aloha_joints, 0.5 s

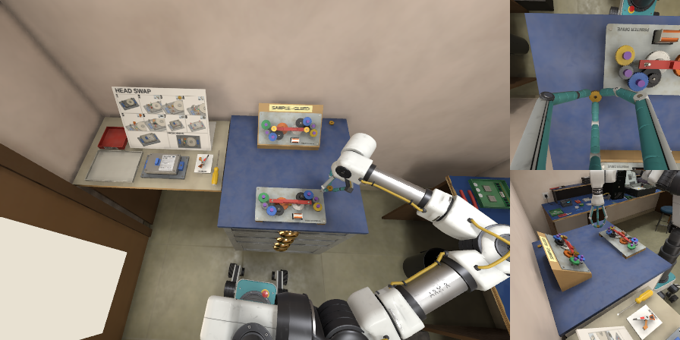R joints 127 57 -118 121 104 -81 -7, 519 -261 62, 0 0 -100, 41 91 0, 20, tips 0 -16 199, 15 9 199, -14 9 199. Torso joints 296. Base. Camera 111 -1 908, 47 7 -88, 13 -99 -1
[2.213, 0.990, -2.055, 2.117, 1.818, -1.420, -0.115, 0.12, 0.000, -0.016, 0.199, 0.015, 0.009, 0.199, -0.014, 0.009, 0.199, 0.296, 0.000, 0.000, 0.000]

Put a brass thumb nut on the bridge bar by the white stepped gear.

[2.275, 0.922, -1.973, 2.309, 1.914, -1.417, -0.216, 0.03, 0.000, -0.008, 0.197, 0.003, 0.003, 0.195, -0.004, 0.002, 0.195, 0.296, 0.000, 0.000, 0.000]
